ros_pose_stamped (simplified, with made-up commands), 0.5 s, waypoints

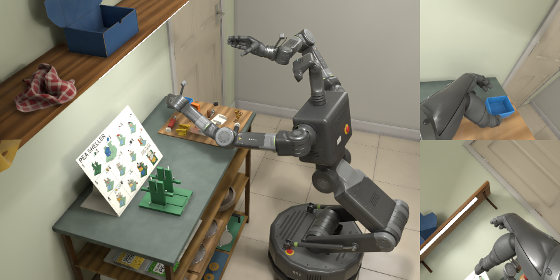R 465 84 469, 50 86 6, 82 -49 28, 96, tips 15 -12 123, 21 106 124, 4 106 125, -13 107 122, -28 104 102. L 803 93 91, 7 -82 -57, -100 -8 -1, 68, tips 15 -5 124, 24 -88 126, 6 -89 125, -10 -40 66, -21 -39 60. Base. Camera -492 1777 1382, 44 -67 -59, -85 -53 -3
right_pose: {position: {x: 0.4648, y: 0.0835, z: 0.4694}, orientation: {x: -0.541, y: -0.423, z: -0.674, w: 0.272}}
right_gripper: {position: 0.0960}
right_thumb: {thumb_x: 0.0149, thumb_y: -0.0120, thumb_z: 0.1231}
right_index: {index_x: 0.0211, index_y: 0.1056, index_z: 0.1242}
right_middle: {middle_x: 0.0039, middle_y: 0.1063, middle_z: 0.1253}
right_ring: {ring_x: -0.0126, ring_y: 0.1067, ring_z: 0.1216}
right_little: {little_x: -0.0281, little_y: 0.1043, little_z: 0.1022}
left_pose: {position: {x: 0.8034, y: 0.0925, z: 0.0909}, orientation: {x: 0.650, y: -0.601, z: 0.343, w: 0.313}}
left_gripper: {position: 0.0678}
left_thumb: {thumb_x: 0.0151, thumb_y: -0.0054, thumb_z: 0.1243}
left_index: {index_x: 0.0238, index_y: -0.0879, index_z: 0.1255}
left_middle: {middle_x: 0.0061, middle_y: -0.0887, middle_z: 0.1253}
left_ring: {ring_x: -0.0097, ring_y: -0.0403, ring_z: 0.0664}
left_little: {little_x: -0.0215, little_y: -0.0387, little_z: 0.0596}
base: {forward: 0.0000, left: 0.0000, turn_left: 0.000}

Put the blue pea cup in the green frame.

right_pose: {position: {x: 0.4648, y: 0.0835, z: 0.4694}, orientation: {x: -0.541, y: -0.423, z: -0.675, w: 0.272}}
left_pose: {position: {x: 0.8049, y: 0.0792, z: 0.0504}, orientation: {x: 0.651, y: -0.601, z: 0.348, w: 0.308}}
left_gripper: {position: 0.0674}
left_thumb: {thumb_x: 0.0151, thumb_y: -0.0053, thumb_z: 0.1243}
left_index: {index_x: 0.0237, index_y: -0.0879, index_z: 0.1256}
left_middle: {middle_x: 0.0068, middle_y: -0.0886, middle_z: 0.1253}
left_ring: {ring_x: -0.0098, ring_y: -0.0406, ring_z: 0.0665}
left_little: {little_x: -0.0206, little_y: -0.0389, little_z: 0.0600}
